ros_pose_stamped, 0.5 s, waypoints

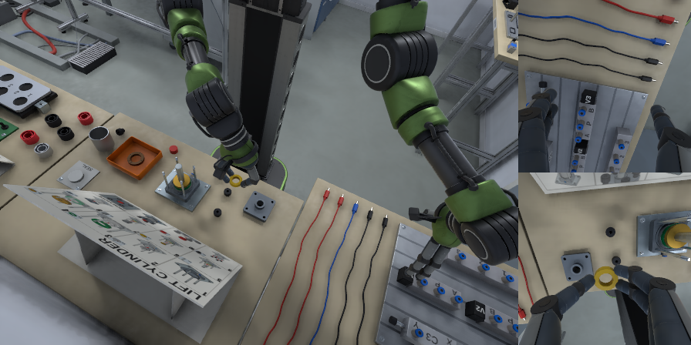R 445 133 125, 0 -2 -100, -11 -99 2, 26, tips 0 -22 145, 12 21 146, -12 22 146. L 442 593 140, 0 0 -100, -100 0 0, 126, tips 0 75 145, 12 -74 147, -12 -74 147. Base. Camera 807 267 726, -56 -12 -82, -35 93 10
right_pose: {position: {x: 0.4453, y: 0.1331, z: 0.1251}, orientation: {x: 0.998, y: -0.055, z: 0.001, w: 0.009}}
right_gripper: {position: 0.0262}
right_thumb: {thumb_x: 0.0000, thumb_y: -0.0217, thumb_z: 0.1448}
right_index: {index_x: 0.0115, index_y: 0.0213, index_z: 0.1464}
right_middle: {middle_x: -0.0115, middle_y: 0.0219, middle_z: 0.1463}
left_pose: {position: {x: 0.4418, y: 0.5933, z: 0.1395}, orientation: {x: 0.707, y: -0.707, z: 0.000, w: 0.002}}
left_gripper: {position: 0.1261}
left_thumb: {thumb_x: 0.0000, thumb_y: 0.0752, thumb_z: 0.1454}
left_index: {index_x: 0.0115, index_y: -0.0741, index_z: 0.1465}
left_middle: {middle_x: -0.0115, middle_y: -0.0741, middle_z: 0.1465}
base: {forward: 0.0000, left: 0.0000, turn_left: 0.000}

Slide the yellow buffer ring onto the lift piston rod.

right_pose: {position: {x: 0.4684, y: -0.0124, z: 0.1551}, orientation: {x: 0.998, y: -0.055, z: -0.002, w: 0.013}}
right_gripper: {position: 0.0114}
right_thumb: {thumb_x: 0.0000, thumb_y: -0.0141, thumb_z: 0.1420}
right_index: {index_x: 0.0115, index_y: 0.0159, index_z: 0.1443}
right_middle: {middle_x: -0.0115, middle_y: 0.0142, middle_z: 0.1444}
left_pose: {position: {x: 0.4420, y: 0.5937, z: 0.1394}, orientation: {x: 0.707, y: -0.707, z: 0.000, w: 0.002}}
base: {forward: 0.0002, left: 0.0001, turn_left: 0.000}
